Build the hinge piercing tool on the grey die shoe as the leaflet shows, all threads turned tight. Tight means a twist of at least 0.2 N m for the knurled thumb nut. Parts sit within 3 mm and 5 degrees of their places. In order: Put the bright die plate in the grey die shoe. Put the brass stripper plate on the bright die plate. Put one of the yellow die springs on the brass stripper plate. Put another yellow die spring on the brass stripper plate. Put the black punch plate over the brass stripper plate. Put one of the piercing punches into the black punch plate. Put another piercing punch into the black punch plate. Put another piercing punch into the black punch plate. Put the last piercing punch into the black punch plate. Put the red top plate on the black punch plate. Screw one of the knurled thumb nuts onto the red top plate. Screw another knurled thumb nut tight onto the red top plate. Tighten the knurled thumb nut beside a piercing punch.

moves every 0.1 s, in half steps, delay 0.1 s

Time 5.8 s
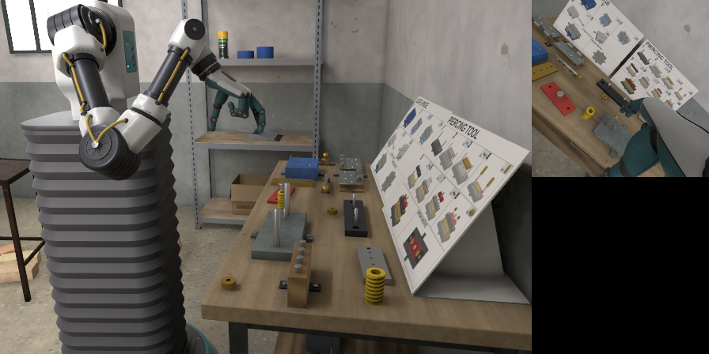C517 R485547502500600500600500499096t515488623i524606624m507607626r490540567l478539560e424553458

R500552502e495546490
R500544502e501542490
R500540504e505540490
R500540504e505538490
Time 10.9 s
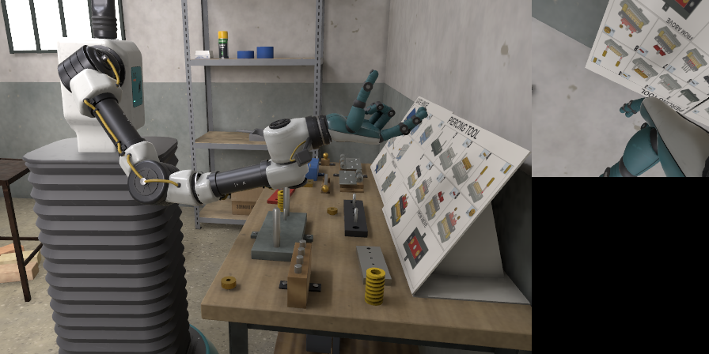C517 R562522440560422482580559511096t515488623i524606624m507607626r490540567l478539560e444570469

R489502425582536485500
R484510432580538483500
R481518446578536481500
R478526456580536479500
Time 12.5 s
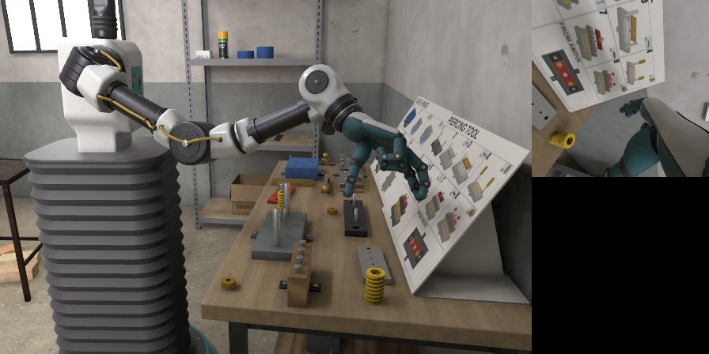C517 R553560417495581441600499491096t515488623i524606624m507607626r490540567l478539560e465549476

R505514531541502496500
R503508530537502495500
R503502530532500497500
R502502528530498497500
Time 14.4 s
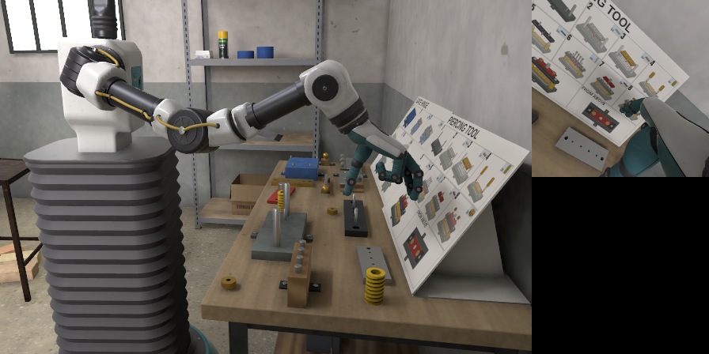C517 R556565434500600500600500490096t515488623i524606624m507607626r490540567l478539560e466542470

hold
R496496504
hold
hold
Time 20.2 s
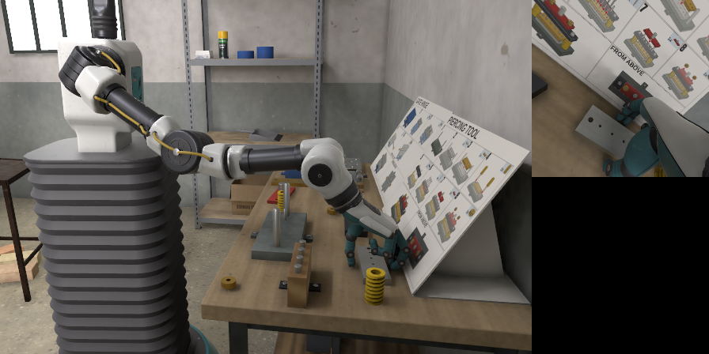C517 R556603436500600501600500491066t515506624i524587626m506587625r490540566l479539559e461555473

Rt500507500i500497499m500495500
hold
Rt500507500i500496499m500495500
Rt500505500i500495500m500495500
Rt500504500i500494500m500495500
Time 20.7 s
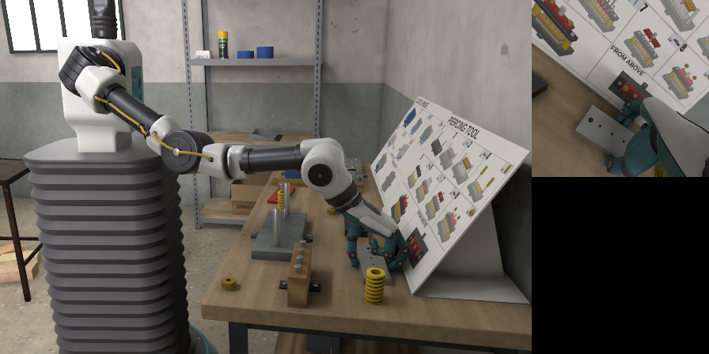C517 R556603436500600501600500491055t515513624i524583625m506582625r490540566l479539559e461555473

Rt500504500m500495500
Rt500499500i500496500m500495500
Ri500496500m500495500
Rt500501500i500500501m500500501
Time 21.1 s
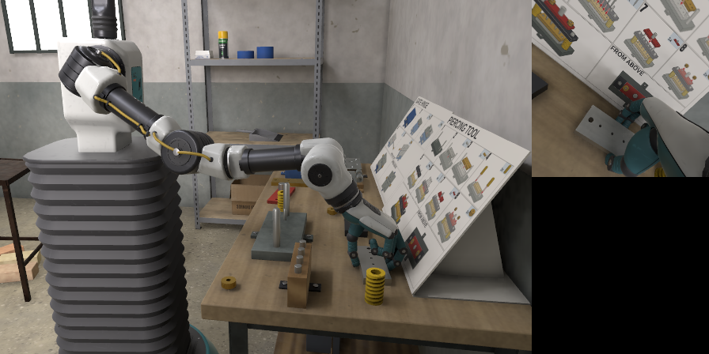C517 R556603436500600501600500491049t515514624i524577625m506577625r490540566l479539559e461555473

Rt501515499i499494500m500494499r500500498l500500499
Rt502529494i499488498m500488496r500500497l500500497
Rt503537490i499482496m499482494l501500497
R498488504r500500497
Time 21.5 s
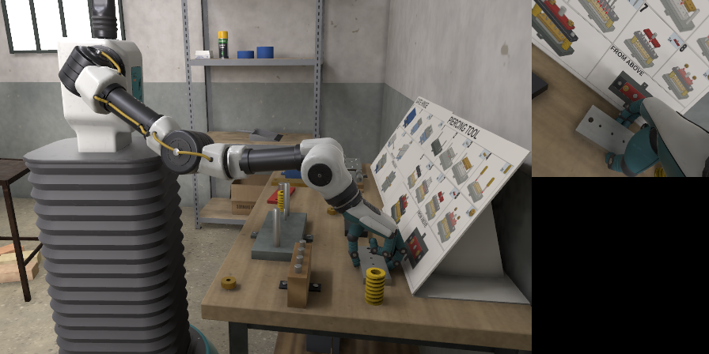C517 R556603436500600501600500491045t515517624i523576625m507576625r490540564l479539558e461555473

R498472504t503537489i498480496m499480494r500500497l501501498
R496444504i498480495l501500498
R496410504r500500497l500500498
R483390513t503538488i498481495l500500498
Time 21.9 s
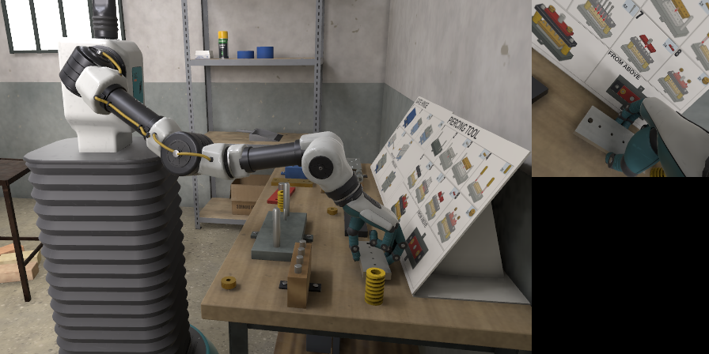C517 R556597436500600501600500491044t515516625i524575625m506575625r490540561l479540555e460555473

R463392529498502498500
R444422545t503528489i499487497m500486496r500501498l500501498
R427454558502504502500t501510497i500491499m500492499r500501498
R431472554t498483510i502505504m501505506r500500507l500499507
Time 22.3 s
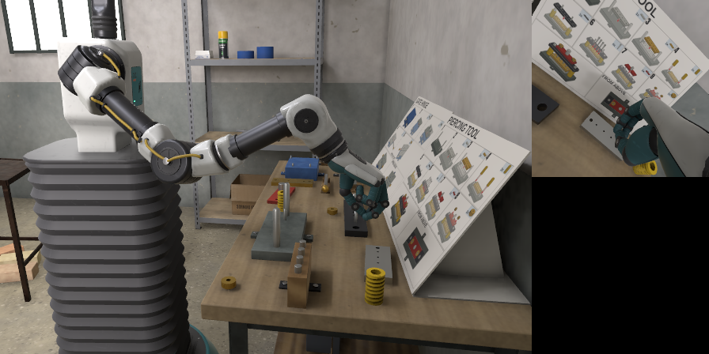C517 R550580441502600499599498490000t517550615i522559622m506556620r490540559l479540553e456560470

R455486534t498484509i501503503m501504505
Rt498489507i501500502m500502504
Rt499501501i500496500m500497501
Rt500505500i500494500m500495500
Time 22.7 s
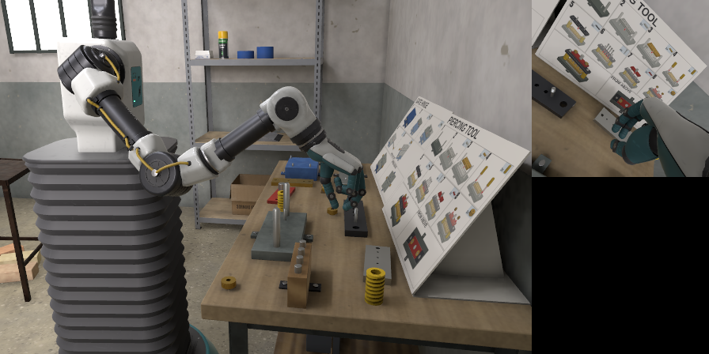C517 R541576448501600500599499489008t515537624i524561626m506558625r490540565l479539560e449566470

Rt500506500i500494500m500495500
Rt500502500i500497500m500497500
R504498496500502500500t500484500i500513500m500515500
R517502489500504500500t500470500i500523500m500525500
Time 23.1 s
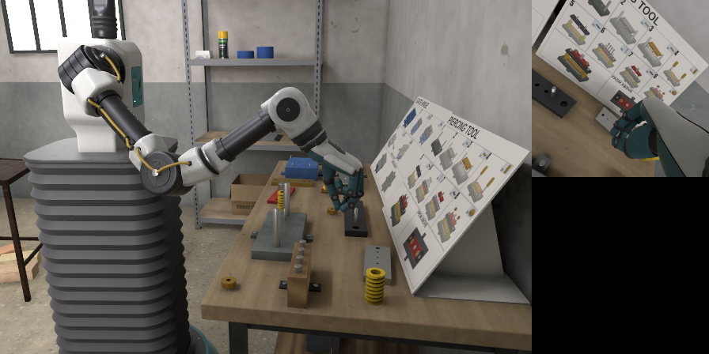C517 R541577448501600501599499489000t515542625i524554626m506553626r490540566l479539560e449566470

R538512477500508500500t500467500i501526500m500529500
R555522465498512500500i500522500m500522500
R562534459498514500500
R560544461498516500500
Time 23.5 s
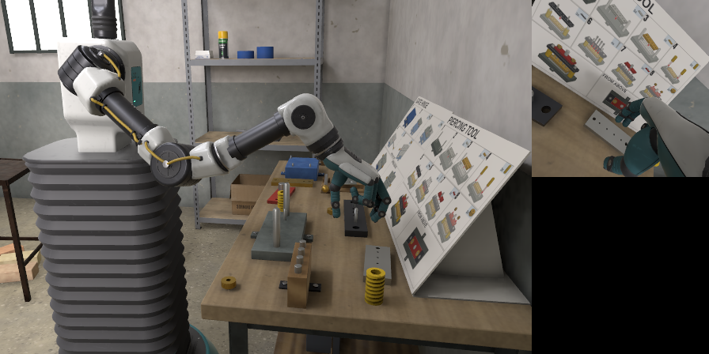C517 R550580442500600501598500482062t515508625i524584626m506585626r490540566l479539560e455561472

R542544474498512500500
R519538490
R502524498
R496510502498502498500
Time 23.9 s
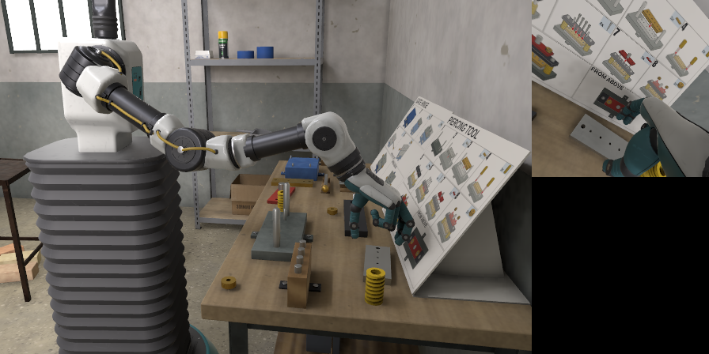C517 R557590438500600501597501476067t515506625i524588626m507588626r490540566l479539560e462553475

hold
hold
R498498502
R498510502
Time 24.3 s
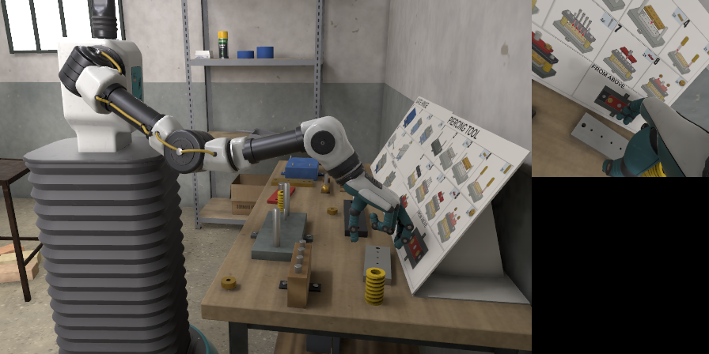C517 R557590438500600500597500475067t515506625i524588626m507588626r490540566l479539560e462555475

R498526502
R498540502
R498546502
R498538502
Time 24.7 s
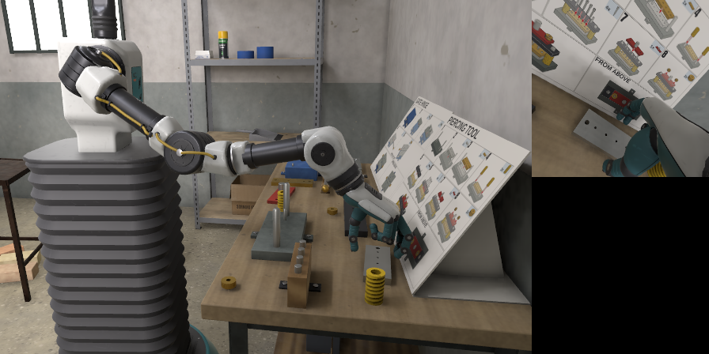C517 R557596437500600500597500475067t515506625i524588626m507588626r490540566l479539560e461555476

R498524502
R498510502
hold
hold
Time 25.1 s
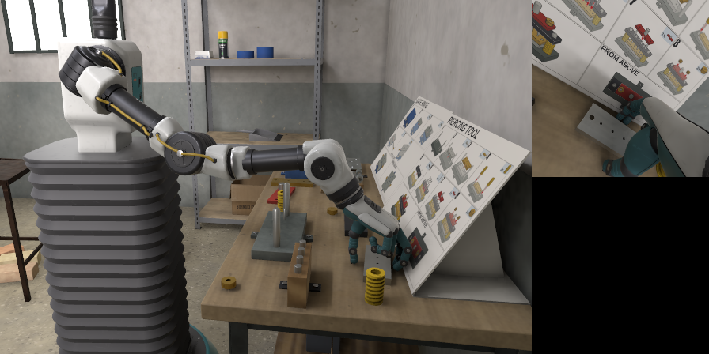C517 R558602437500600500597500475067t515506625i524588626m507588626r490540566l479539560e461556476

hold
Rt500505500i500497500m500495500
hold
Rm500495500
Rt500504500i500497500m500495500
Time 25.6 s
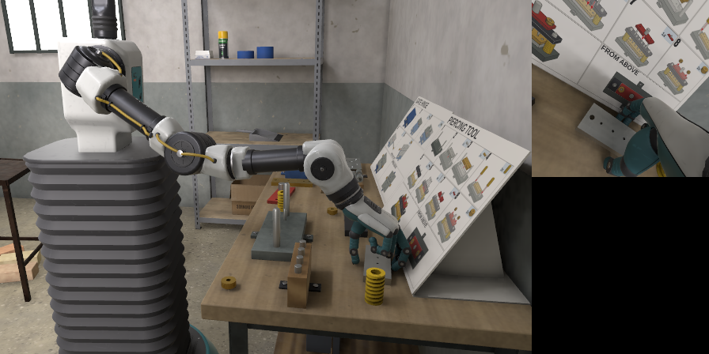C517 R558602437500600500597500475061t515509625i524586626m506585626r490540566l479539560e461556476

Ri500497500m500495500
Rt500504500i500496500m500499500
Rt500503500i500496500
Rt500504500i500496500
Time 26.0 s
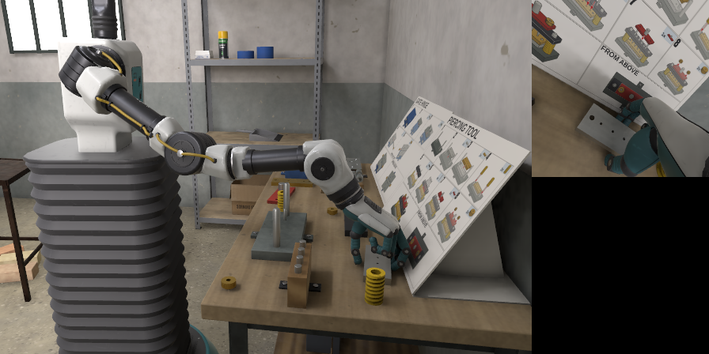C517 R558602437500600500597500475054t515514625i524582626m506582626r490540566l479539560e461556476

Rt500504500i500501500
Rt500504500
Rt500504500
Rt500504500
Rt500504500
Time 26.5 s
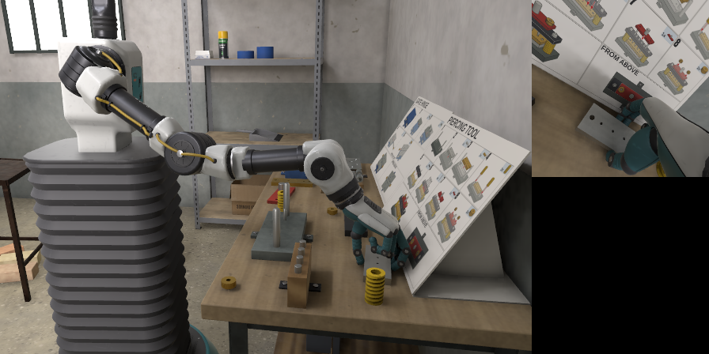C517 R558602437500600500597500475049t515520625i524583626m507583626r490540566l479539560e461556476

Rt500505499i499497500m500496499l500500499
Rt501519496i499490499m500489498r500501498l500500498
Rt503531489i499483497m499482495r500500497l501500497
R498492504t503535488i499482497m499481495
R498478504t503536487i498481497m499480494r500500497l501501497
R498456504r500500497
R498424504l500500498
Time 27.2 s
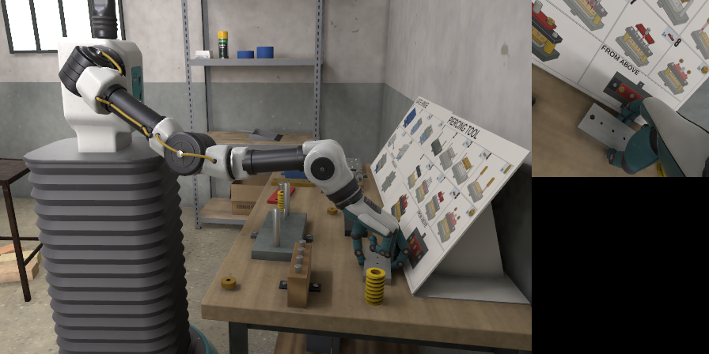C517 R557602437500600500597500475044t515522624i524581625m506581625r490540563l479539557e461556476

R491400507r500500497l500500498
R470392519
R449400536500498500500r500501497l500501498
R427424552500496500500
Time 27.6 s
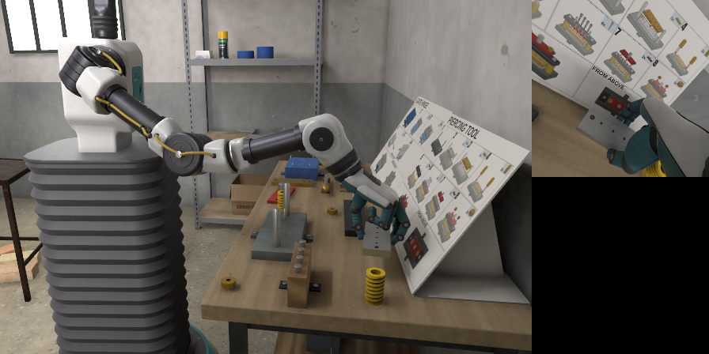C517 R556586439500600500597500475044t515522624i523581625m506581625r491540559l479540554e460557475

R414448563500494500500
R406466568500494502500i499481497r499501499l500501499
R404470570500494502500
R404474570502494502500
